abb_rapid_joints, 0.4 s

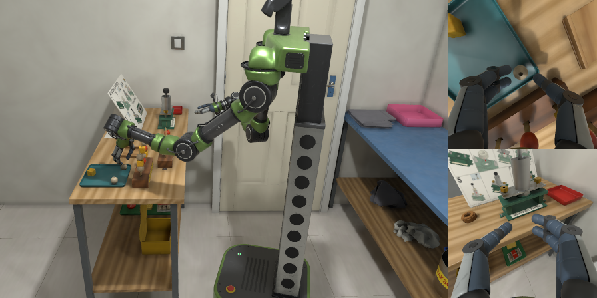R joints 62 7 101 77 -99 29, 502 -555 121, 93 -14 -34, -15 -99 0, 32, tips 0 -26 146, 12 24 147, -12 24 147. L joints -7 40 63 46 -100 77, 711 47 61, 22 -15 -97, -41 -91 5, 36, tips 0 27 145, 12 -26 146, -12 -26 146. Torso joints 554. Base. Camera -45 1581 904, 16 -89 -42, -98 -20 4
T_ROB_R: MoveAbsJ [61.5,7.5,100.6,76.8,-99.0,29.4], vmax, fine, tool0;
T_ROB_R: g_MoveTo 32.1;
T_ROB_R: Set_thumb [0.0,-25.6,145.9];
T_ROB_R: Set_index [11.5,23.5,146.9];
T_ROB_R: Set_middle [-11.5,23.8,146.6];
T_ROB_L: MoveAbsJ [-7.1,40.5,62.5,45.6,-99.6,77.2], vmax, fine, tool0;
T_ROB_L: g_MoveTo 35.5;
T_ROB_L: Set_thumb [0.0,26.9,145.2];
T_ROB_L: Set_index [11.5,-25.8,146.3];
T_ROB_L: Set_middle [-11.5,-25.7,146.3];
Set_torso [553.5];
Set_base [0.0,0.0,0.0];

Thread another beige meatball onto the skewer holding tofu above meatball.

T_ROB_R: Set_index [11.5,23.6,146.8];
T_ROB_R: Set_middle [-11.5,23.9,146.6];
T_ROB_L: MoveAbsJ [-7.0,39.9,59.1,45.6,-96.8,74.2], vmax, fine, tool0;
T_ROB_L: g_MoveTo 35.7;
T_ROB_L: Set_thumb [0.0,27.1,145.2];
T_ROB_L: Set_index [11.5,-25.9,146.3];
T_ROB_L: Set_middle [-11.5,-25.7,146.1];
